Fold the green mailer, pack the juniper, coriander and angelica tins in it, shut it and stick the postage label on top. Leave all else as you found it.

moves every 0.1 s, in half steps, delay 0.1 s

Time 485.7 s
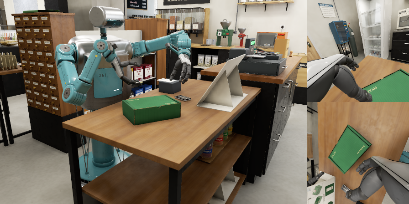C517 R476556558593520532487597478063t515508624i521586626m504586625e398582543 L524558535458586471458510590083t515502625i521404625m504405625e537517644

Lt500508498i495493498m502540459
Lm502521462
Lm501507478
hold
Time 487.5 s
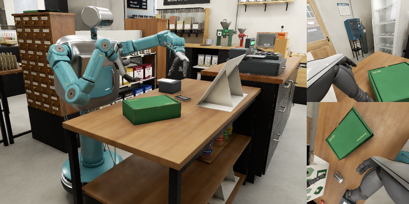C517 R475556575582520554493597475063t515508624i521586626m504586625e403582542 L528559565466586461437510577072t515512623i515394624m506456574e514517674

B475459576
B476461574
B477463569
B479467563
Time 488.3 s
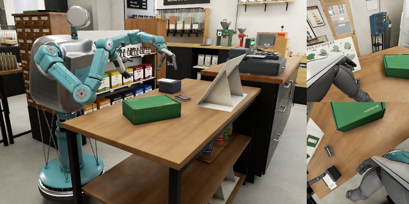C517 R465556602554520582503597475063t515508624i521586626m504586625e412582543 L517558613484586451412510547072t515512623i515394624m506456574e462517708

B497495509
hold
hold
hold
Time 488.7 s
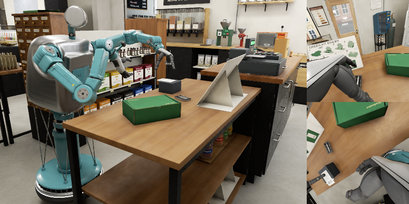C517 R463556604551520584504597475063t515508624i521586626m504586625e413582543 L515559617486586451410510543072t515512623i515394624m506456574e456517710

hold
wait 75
R500500496498498500500t500501500 L500500504500500498500t501498501i500504501
R500500478488490494500t500505500i500496500m500495500e495482462 L492504528500498486500t501488502i500511502
R501500460478482488500e487462424 L485508554502496472500t500483501i500516501
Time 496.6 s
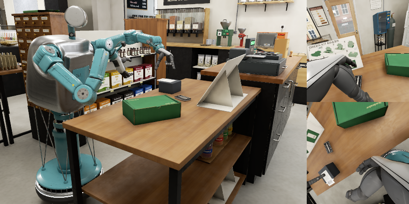C517 R463556604551520584504597475063t515508624i521586626m504586625e413582543 L515559617486586451411510543072t515512623i515394624m506456574e456517710

R499500450474478486500t500505500i500496500m500495500e479450408 L477512568503496464500i500514500
R499502446472478486500t500504500i500495500m500495500e475448414 L475514570503498464500t500490500i500511500
R499502446472478486500t500504500i500495500m500495500e475458434 L477514568503500466500t500489500i500512500
R499500448472476484500t500504500i500495500m500495500e475462442 L479514568503498466500t500486500i500513500
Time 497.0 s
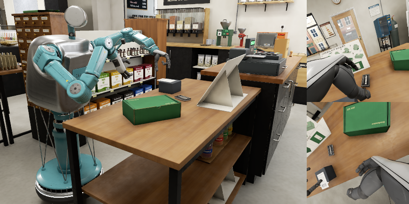C517 R463556594541530586518590460052t515514624i521581626m504580625e409572527 L512561630508587452414530541045t515495624i515414625m506456574e448514724

R499500448472476484500t500504500i500495500m500495500e471460446 L479514568501498464500t500488500i500512500
R501502448472476486500t500504500i500495500m500495500e473466454 L479514568501496464500t500491500i500505500
R499500448472478486500t500504500i500494500m500495500e475476466 L479514570503496464500t500499500i500503500
R499502448472478486500t500504500i500494500m500495500 L479520572503496464500t500498500i500502500
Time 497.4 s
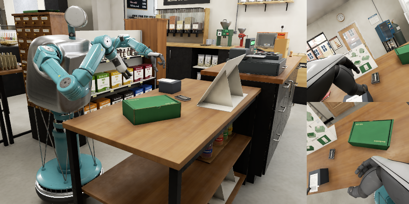C517 R462557583531543585536577447040t516518624i521575626m504573625e403565515 L508563644530583453424551540024t515480625i515427625m506456574e439527739

R499500450472478484500t500504500i500494500m500496500 L479526576503498466500i500503500
R499500452472478486500t500504500i500494500m500495500 L479532578503498468500t500494499i500507499m500500498
R499500456474480488500t499504500i500494500m500495500 L481536576502498472500t500499500i500501500m501500500
R501500460478482488500t499504500i500494500m500495500 L483538570502498478500t500499500i500498500m500500501
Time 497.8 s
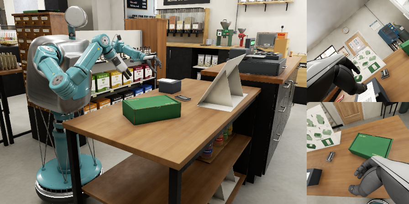C517 R462558574524555580550563441030t516522624i521568626m504568625e398562510 L505567658548575455435565539021t515479625i515429625m506457574e425538751

R501502468482486490500t500505500i500494500m500495500 L485534558502500482500t500501500m500500501
R500502480490492494500t500505500i500494500m500495500 L491520532
Rt500505500i500494500m500495500
R500500500t500505500i500494500m500495500
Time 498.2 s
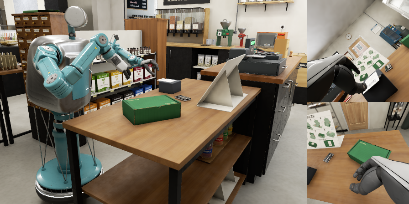C517 R462558566520565573562549439017t515528625i521560626m504561625e394560507 L502574671560567456446574539020t515477624i516429625m506457574e415540755

Rt500505500i500493500m500495500
Rt500505500i500494499m500495500
Rt500505500i500496499m500495500
Rt500505500m500496500
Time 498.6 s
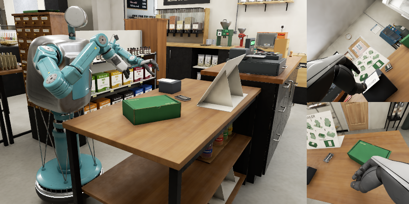C517 R462558566520565573562549439006t515533625i521553626m504555625e394560507 L502574671560567456446574539020t515477624i516429625m506457574e415540755

Rt500505500
Rt500506500
Rt500503499i500498499m500499499
Rt500507497i500495498m500497499
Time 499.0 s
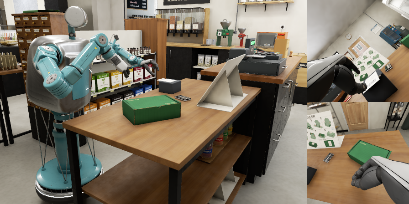C517 R462558566520565573562549439000t515539625i521551625m504551625e394560507 L502574671560567456446574539020t515477624i516429625m506457574e415540755

Rt500504499i500496499m500498500
Rt500504499m500499500
R500500486492492496500 L500520500
R499500466480484490500i499498499 L500548500500498498500
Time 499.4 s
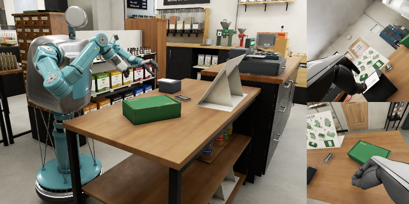C517 R462558565519565573563549440000t515540625i522550626m504549625e394560507 L502574671560567456446574539020t515477624i516429625m506457574e415540755

R499502452474478486500 L506556496
R497502448472478486500i499497499 L514544490500498500500t500499500
R499502448472478486500i500497499 L520528484t500498500i500502500
R499502450472478486500 L526514480t500500501i499500500
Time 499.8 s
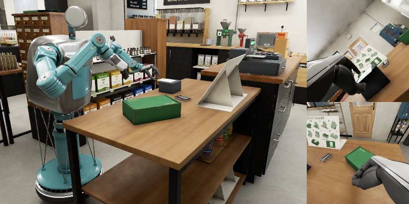C517 R461559555516576563576531443000t515541624i521551626m504549625e389558503 L504584670561567457446575539020t515477624i516429625m506457574e419543753

R497502452472476484500 L528506480t500497500i500504500
R497502452472476484500 L526500482t500496499m500500499
R497502450472478486500 L518500488t500499500i500501500m499500500
R497502450472478486500 L510500494t500496500i500504500
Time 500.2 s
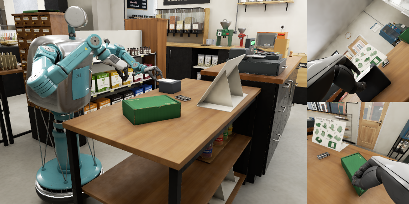C517 R461559545516586549587511452000t515541624i521551626m504549625e381556499 L509585666561567457446574539015t515474624i516432625m506457574e425545750

R497502452472476484500 L504500496i500504500m500500501
R497502452472476484500 Lt500496500i500505500
R497504452472478486500 Lt500496500i500505500
R497504450472478486500 Lt500496500i500505500
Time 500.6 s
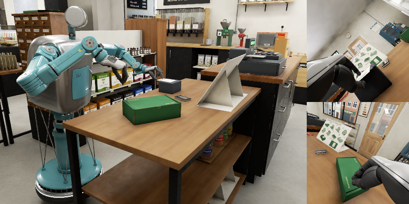C517 R460560535518592536594495465000t515541624i521551626m504549625e373555496 L510585665561567457446574539010t515471624i516436625m506457574e427545749

R495502450472478486500 Lt500496500i500505500
R495502452472476484500 Lt500496500i501505500
R497504452472476484500 Lt500496500i501505500
R497506452472478486500 Lt500496500i501505500
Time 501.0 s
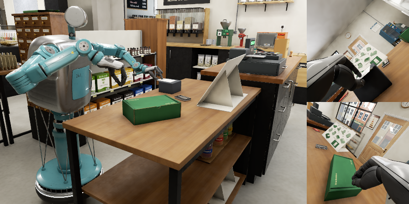C517 R460561523525595518596478486000t515541624i521551626m504549625e363552494 L510585665561567457446574539001t515465624i516442626m506457575e427545749

R495504450472478486500 L500496500t500496500i500504500
R495504450472478486500 L500490500t500495500i500500499
R497502464480484488500 L502482500t500497499i500504499
L504476498t500495498i501508498m500500498
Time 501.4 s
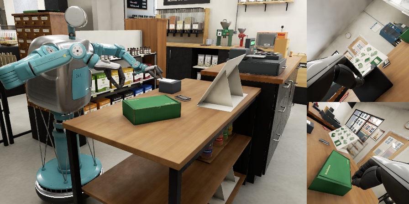C517 R459562512533594504594467507000t515541624i521551626m504549625e354547493 L510584665561567457446574539000t515462625i516445626m506457575e426545749

L506468496t501492497i502511497m500500497
R500500500 L504460496t501492497i502509496m500500497
L506452496t501490497i502509497m500500497
L508448496i501508497m500500497
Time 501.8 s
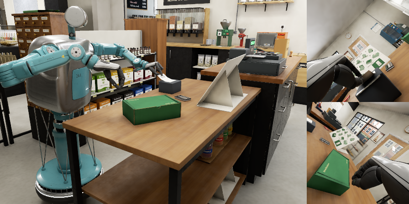C517 R459562511534594503594466509000t515541624i521551626m504549625e352545493 L511578665561567457446574539000t516460624i517449625m506457572e426543750

L506460496m500500497
Lt501492497m500500497
Lm500500497
L500500500
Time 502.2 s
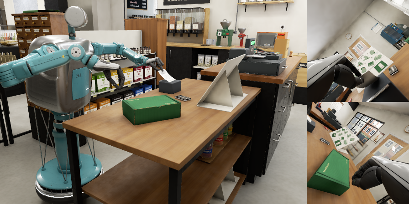C517 R459562511534594503594466508000t515541624i521551626m504549625e352545493 L512570664561567457445574539000t516460624i517449625m506456568e426541750

Lm500500497
L502492498
L508472492
L510456480500502500500m500499498
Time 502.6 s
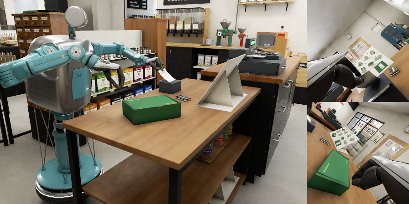C517 R459562511534594503594466508000t515541624i521551626m504549625e352545493 L512570664561567457445574539000t516460624i517449625m506456565e426541750

L507456462500504500500
L497466442498506498500
L487476418498510498500e545486469
L482482404498512498500e553486459
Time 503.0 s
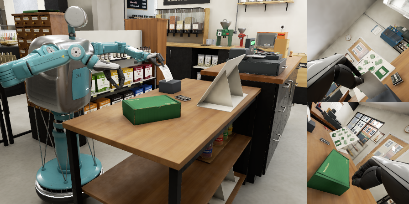C517 R459562511534594503594466508000t515541624i521551626m504549625e352545493 L513561654560566455447575540000t516460624i517449625m506455563e431538747

L480486398498512498500e557490451
L478488398498514498500e555496447
L478490398498514498500e553498445
L478494398498512498500e553498437
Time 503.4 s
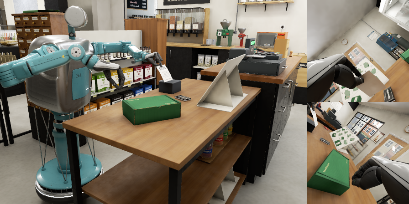C517 R459562511534594503594466508000t515541624i521551626m504549625e352545493 L509558636556565449452576544000t516460624i517449625m506455563e442536737

L478498396498512498500e551502433
L480500396496514498500e547506429
L480502398496514498500e543508425
L478504398498514498500e539508421
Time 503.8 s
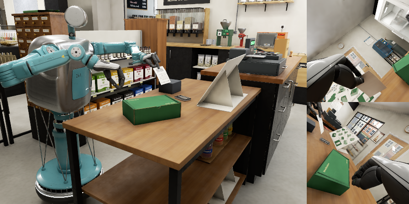C517 R459562511534594503594466508000t515541624i521551626m504549625e352545493 L504558611551563442457577547000t516460624i517449625m506455563e452536723

L478504396498512498500e535510419
R508504502 L478504396498512498500e529512416
R532516513500498500500 L478502398498514498500e523512414
R556528523 L478502398498514498500e517512414
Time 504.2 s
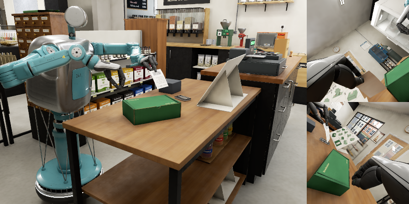C517 R460562512534594503594466509000t515541624i521551626m504549625e353546493 L499558589547562437463579550000t516460624i517449625m506455563e460538706

R570532527 L480504398498512498500e513514412
R562526525 L480504396496512498500e507514410
R536514515 L478504398496514498500
L478504400498514498500
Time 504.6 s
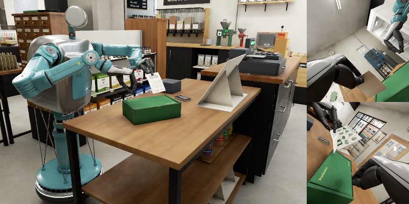C517 R473568517534594504594466509000t515541624i521551626m504549625e368557496 L494559567541560432469580551000t516460624i517449625m506455563e463541688

L478508402498512498500
L481518412498510498500e485526418
L487538434498508498500
L493554460
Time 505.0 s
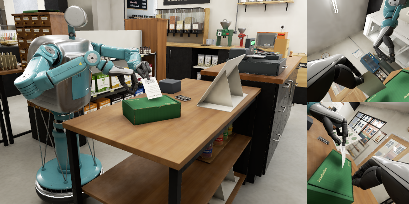C517 R473568517534594503594466509000t515541624i521551626m504549625e369558497 L490562548536559428474581553000t516460624i517449625m506455563e461545669

L496564482500502500500
L498564496
L500558500
L500546500
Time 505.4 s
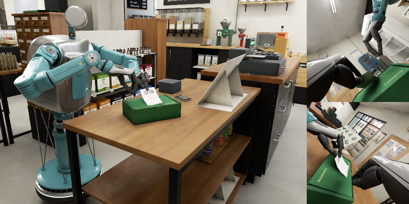C517 R473568517534594503594466509000t515541624i521551626m504549625e369558497 L489575544535559427475581553000t516460624i517449625m506455563e457557664

L500528500t502492497
Le498504500
hold
hold
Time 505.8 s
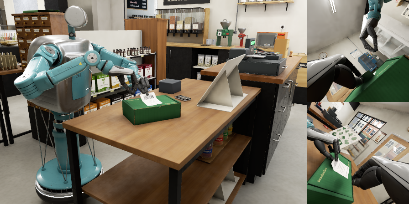C517 R473568517534594503593466509000t515541624i521551626m504549625e369558497 L489579544535559427475581553000t516460623i517449625m506455563e455563663

R530508508498492512500
R562514519496486524500t501501499i499500500m500503500
R580518527494482528500t500493500i500511502m500508501
R578516527494482528500t500485500i501516500m500517501
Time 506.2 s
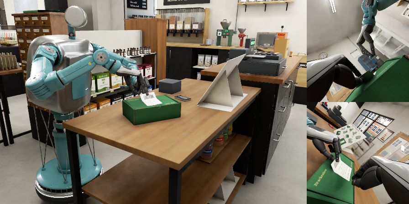C517 R481570519524597504596476516000t515540624i521552626m504551625e379559499 L489579544535559427475581553000t516460623i517449625m506455563e455563663

R570518525494484526500t500484501i500516500m500513500
R564522523494486524500t500489500i500511499m500512500
R546534517496488516500
R528540508498492510500
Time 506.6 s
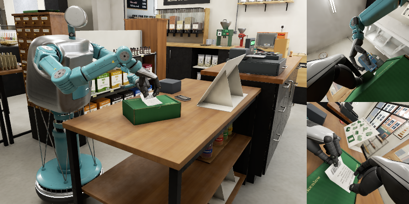C517 R494575524505600502596495528029t515525625i521569626m504568626e402556510 L489579544535559427475581553000t516460623i517449625m506455563e455562663

R512538502498498504500
R504528500
R500520500
R500514500
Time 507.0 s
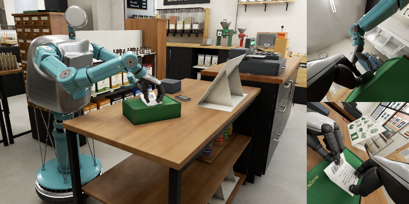C517 R496582525502600501595498530031t515524624i521570626m504570626e406556514 L489579544535559427475581553000t516460623i517449625m506455563e455562663

R500508500
R500506500 Lt502494498i501506498
Lt501498499i500502499
L500500500t500501500i500499500
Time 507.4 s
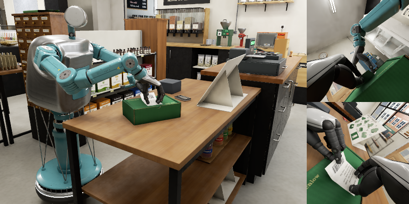C517 R497583525502600500595498530031t515524624i521570626m504570626e405557514 L489579544535559427475581553000t516460623i517449625m506455563e455563663

Rt501500500 Lt500501500
R500508500 Lt500502500i500498500
Lt500503500i500497500
Lt500506500i499492500m500500502
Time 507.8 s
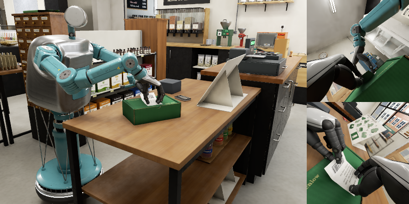C517 R497583525502600500595498530031t515523624i521570626m504570626e405557514 L489579544535559427475581553000t516462624i517448625m506455563e455562663

Ri499500499 Lt500512500i499488500m500502504
Lt500513500i499490500m500501507
Lt500512500m500500504
Ri500500501 Li499497501m500500502
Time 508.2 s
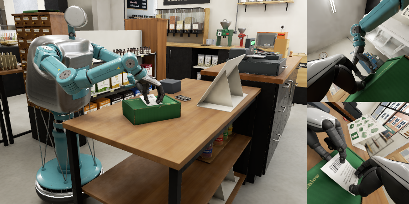C517 R497583525502600500595498530031t515524624i520570625m504570626e405557514 L489579544535559427475581553012t516473623i516436625m506457568e455562663

Ri501500501 Lt499507501m500500502
L500502504t499506501i499498500m500500505
Rt500500501 L496504512t499505502
L492504522m500500502
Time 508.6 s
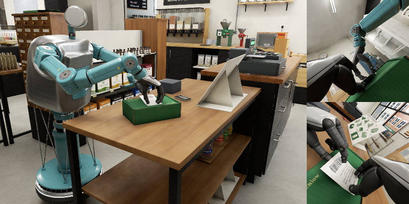C517 R496583525502600500595498530031t516524624i521570626m504570626e405557514 L489579544535559427475581553015t515475623i515433625m506457572e455562663

L485500534m500500501
L481492540
Rt497498500 L477476552
L473456560e523456564
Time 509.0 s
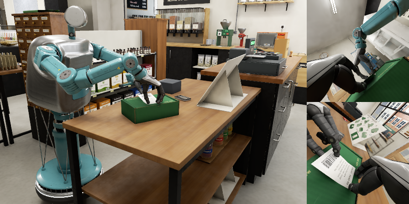C517 R497583525502600501595498530029t518526625i521570626m504570626e405557514 L486578551535559427475581553018t515477625i515432625m507457574e457562670

Rt496497500 L473436558t500498500e523438560
Rt496497500 L477424546t500496499e519428548
R500506496 L486418530t500496499e513426532
Rt496497500 L492422516e510430518
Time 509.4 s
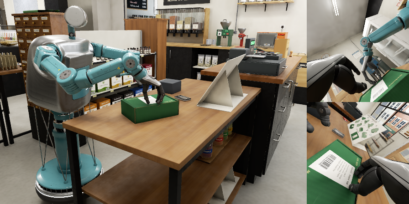C517 R497583525502600501595498530030t516525624i521570626m504570626e405557514 L481566561535559427475581553017t515477625i515432625m507457574e462551682

L498450506t500499500e504456508
Rt497497500 L500482502t500499500e502482504
Le500498500
hold
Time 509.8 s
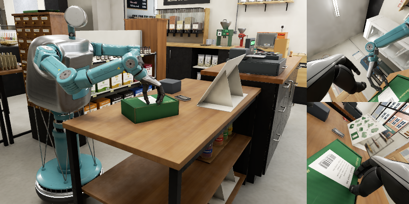C517 R497583525502600501595498530031t514524624i521570626m504570626e405557514 L480555563535559427475581553015t515474624i515432625m507457574e463541684

hold
R500488498t499498501 L530498520
R500472504500498500500 L559496543
R499472532500484500500t501501500 L575494557e497502552
R497492558500472500500t502502500 L571494557e495502548
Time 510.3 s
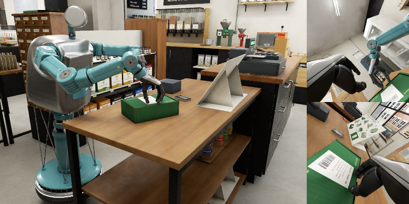C517 R497581525502600501595498530033t513521625i521570626m504570626e406556514 L486555567535559427475581553015t515474624i515432625m507457574e463541688

R499518544500478500500 L573496555e493506546
R500532518t501501500 L573496555e493510538
R500528502 L573496555e493512534
R500516500 L567494551e494514526
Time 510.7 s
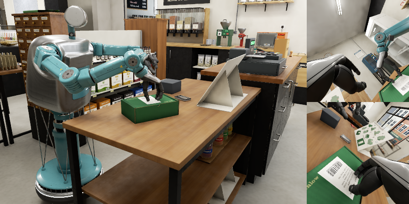C517 R496583533502600500590498543031t515523625i521570626m504570626e407557516 L501554579535559427475581553015t515474624i515432625m507457574e462542698

L543498533e496510514
R500512498 Le498504506
R500496498
R498482504t501501500
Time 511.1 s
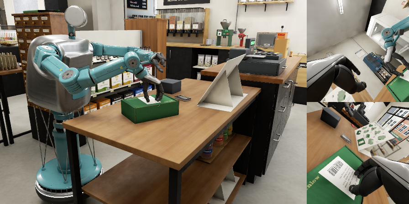C517 R496583533502600500590498543031t514523625i521570626m504570626e407558516 L510553586535559427475581553015t515474624i515432625m507457574e461544701

R481476532
R465484555e480508484
R473510544
R490528516
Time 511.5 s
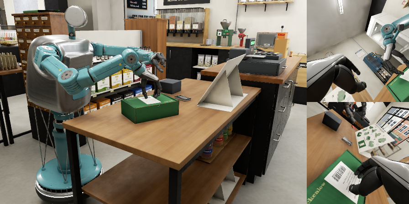C517 R493580539502600500590498543031t515524625i521570626m504570626e406558514 L510553586535559427475581553015t515474624i515432625m507457574e461544701

R500528502
R500514500
R500514500
R502510500t500499500
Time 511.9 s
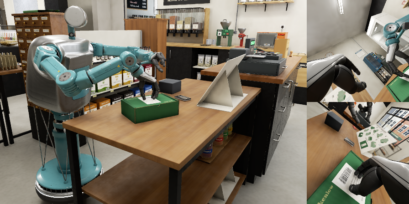C517 R491583541502600501590498543031t515524624i521570626m504570626e404560514 L510553586535559427475581553015t515474624i515432625m507457574e461544701

R502496500 L502502500
R498482504
R481476532
R467486555
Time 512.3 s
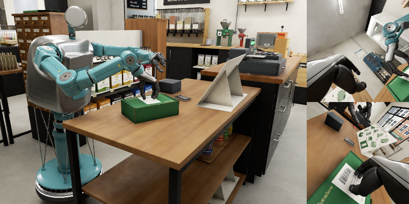C517 R491581542502600501590498543031t515524624i521570626m504570626e405559514 L510553586535559427475581553015t515474624i515432625m507457574e461544701

R473510544
R490528516
R500526502
R500514500
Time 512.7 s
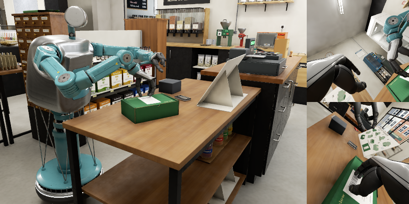C517 R487582549502600500590498543031t515524624i521570626m504570626e403562513 L510553586535559427475581553015t515474624i515432625m507457574e461544701

hold
Rt501501500
hold
hold
R494476494502500498500t501494501i500506500m500505500
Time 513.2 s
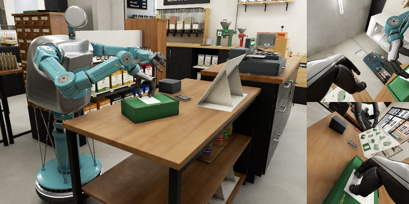C517 R487582549502600500590498543031t515524624i521570626m504570626e403562513 L510553586535559427475581553015t515474624i515432625m507457574e461544701

R484440486502502496500t501487501i500511500m500511500
R464422469504506488500t500484500i500514500m500514500
R443432455506510484500
R429448443508512482500t500495499
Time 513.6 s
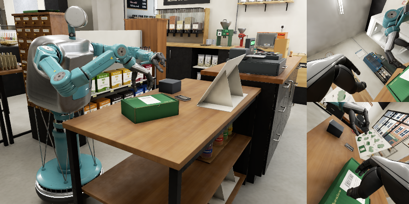C517 R481571545507600502591492540056t515511625i521582626m504582626e400559510 L510553586535559427475581553015t515474624i515432625m507457574e461544701

R423454439508512480500
R419458437508512480500e383480448
R419458437508512480500e373466454
R421456437508512480500
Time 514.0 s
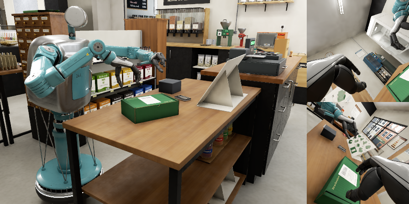C517 R468563534520598506592479532062t515508624i521585626m504585626e379557499 L510553586535559427475581553015t515474624i515432625m507457574e461544701

R425460441506510482500
R453474463504506490500
hold
hold
